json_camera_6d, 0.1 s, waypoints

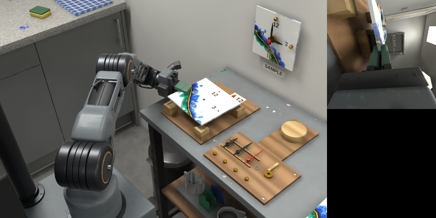R 82 -65 1377, 85 36 -39, 1 -75 -66, 6. Camera 1747, -6 -77 -63
{"arm": {"position": [0.082, -0.065, 1.377], "rotation": [0.527, -0.558, 0.642, 0.011, -0.750, -0.661], "gripper": 0.006}}

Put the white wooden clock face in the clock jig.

{"arm": {"position": [0.082, -0.060, 1.380], "rotation": [0.525, -0.551, 0.649, 0.021, -0.754, -0.657], "gripper": 0.000}}
